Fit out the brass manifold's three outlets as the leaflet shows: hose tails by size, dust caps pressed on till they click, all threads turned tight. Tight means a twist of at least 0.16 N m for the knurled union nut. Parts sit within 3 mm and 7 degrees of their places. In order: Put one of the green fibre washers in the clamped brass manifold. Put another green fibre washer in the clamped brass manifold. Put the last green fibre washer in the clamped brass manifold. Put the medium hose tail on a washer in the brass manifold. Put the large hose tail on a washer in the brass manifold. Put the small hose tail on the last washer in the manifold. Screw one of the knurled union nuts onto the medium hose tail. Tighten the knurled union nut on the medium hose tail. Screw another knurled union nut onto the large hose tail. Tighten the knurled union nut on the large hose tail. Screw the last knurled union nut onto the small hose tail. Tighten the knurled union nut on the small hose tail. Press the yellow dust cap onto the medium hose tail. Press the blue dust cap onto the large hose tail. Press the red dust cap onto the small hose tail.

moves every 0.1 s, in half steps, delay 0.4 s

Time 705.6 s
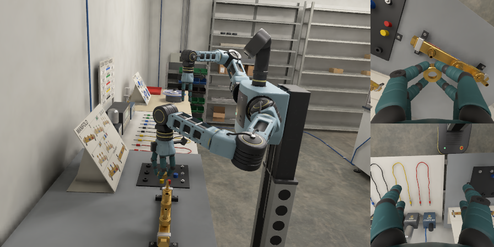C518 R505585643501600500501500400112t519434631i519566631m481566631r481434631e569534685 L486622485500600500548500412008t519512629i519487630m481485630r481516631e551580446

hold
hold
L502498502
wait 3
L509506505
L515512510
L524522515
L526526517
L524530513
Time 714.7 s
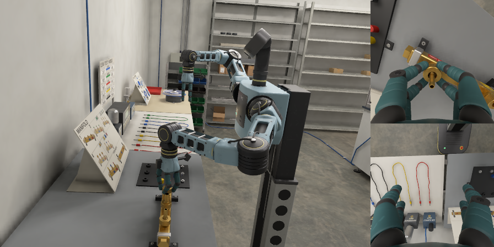C518 R505585643500600500501500400112t519434631i519566631m481566631r481434631e569534685 L491640489500600500550500413012t519514630i519486630m481486630r481515630e554583446

L502496500500644500500
L502498500500646500500
L502498500498646500500
L502498500500646502500
L502498500500646502500
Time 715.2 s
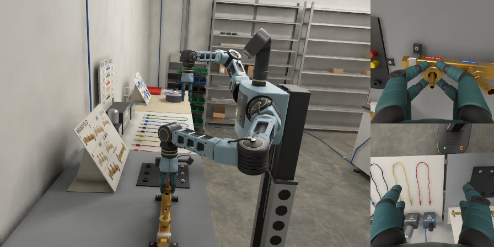C518 R505585643500600500501500400112t519434631i519566631m481566631r481434631e569534685 L491640489500600500492500400011t519514630i519486630m481487630r481514630e554583446

L502498500500646500500
L500498500498648500500
L500498502498648502500
L500498502500648502500
L502498502500646502500
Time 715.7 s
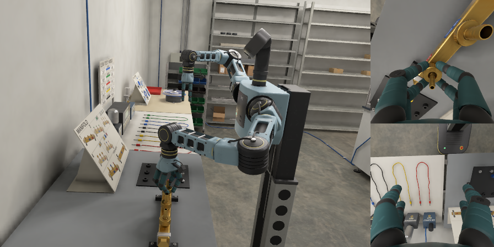C518 R505585643500600500501500400112t519434631i519566631m481566631r481434631e569534685 L491640489500600501410500456011t519514630i519486630m481487630r481514630e554582446

L502498502500646500500
L502498502500646500500
L502498502500646500500e498490498
L502498502500646500500
L502496502500648502500
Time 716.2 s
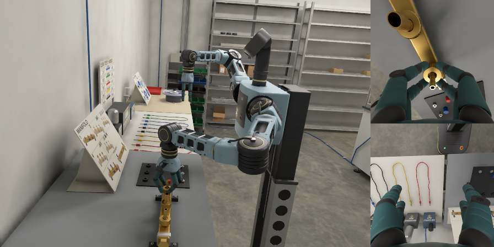C518 R505585643500600500501500400112t519434631i519566631m481566631r481434631e569534685 L491640489500600500417500556011t519513630i519486630m481487630r481514630e554582446

L502496502500648502500
L502498502500648502500
L502498502500646500500
L502498502498646500500
L502498502498646500500
